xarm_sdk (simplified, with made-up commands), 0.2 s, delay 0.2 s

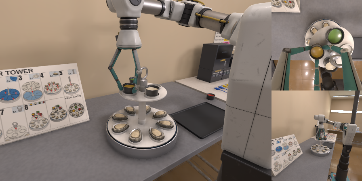R 397 12 1047, -1 0 -100, -68 -73 1, 47, tips 0 -30 199, 27 15 200, -26 15 200. Base. Camera 14 366 1253, 65 -66 -38, -71 -71 1
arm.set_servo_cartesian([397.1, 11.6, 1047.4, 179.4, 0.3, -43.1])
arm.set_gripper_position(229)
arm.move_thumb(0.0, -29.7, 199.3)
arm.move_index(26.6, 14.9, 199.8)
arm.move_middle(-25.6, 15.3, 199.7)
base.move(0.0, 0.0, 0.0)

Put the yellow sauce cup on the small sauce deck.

arm.set_servo_cartesian([397.3, 11.5, 1045.6, 179.5, 0.3, -43.1])
arm.set_gripper_position(267)
arm.move_thumb(0.0, -34.6, 199.1)
arm.move_index(30.7, 17.4, 199.8)
arm.move_middle(-29.9, 18.2, 199.6)
